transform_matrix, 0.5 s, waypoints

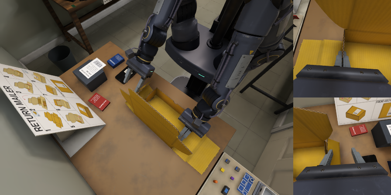R 511 -124 111, 62 -3 -79, -4 -100 1, 61. L 524 174 24, 62 -2 -78, -3 -100 0, 2. Base. Camera 713 165 643, -33 -33 -88, -68 74 -2
right matrix: 0.786 -0.038 0.617 0.511 -0.025 -0.999 -0.029 -0.124 0.617 0.007 -0.787 0.111; gripper: 0.061
left matrix: 0.784 -0.031 0.620 0.524 -0.025 -1.000 -0.019 0.174 0.620 0.000 -0.785 0.024; gripper: 0.002
base: 0.000 0.000 0.000

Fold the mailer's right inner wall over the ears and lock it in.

right matrix: 0.786 -0.037 0.617 0.513 -0.026 -0.999 -0.026 -0.062 0.618 0.005 -0.786 0.114
left matrix: 0.789 -0.039 0.614 0.524 -0.031 -0.999 -0.024 0.174 0.614 0.000 -0.789 0.022; gripper: 0.000
